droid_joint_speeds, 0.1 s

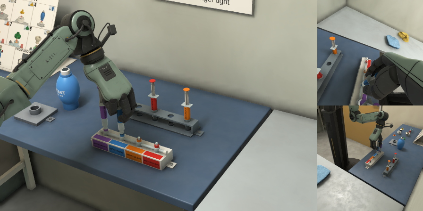R joints 26 4 108 -27 -108 93, 434 -263 136, 23 10 -97, -57 -79 -22, 25, tips 19 33 149, 31 76 150, 8 78 150, -14 51 70. Torso joints 779. Base. Camera -734 -680 903, 82 21 -52, 22 -97 -5

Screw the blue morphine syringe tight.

[0.15, -0.26, 0.27, 0.24, 0.64, -1.37, 0.74, 0.000, 0.000, 0.000, 0.000, 0.000, 0.000, 0.000, 0.000, 0.000, -0.004, 0.000, 0.012, 0.000, 0.000, 0.000, 0.00]
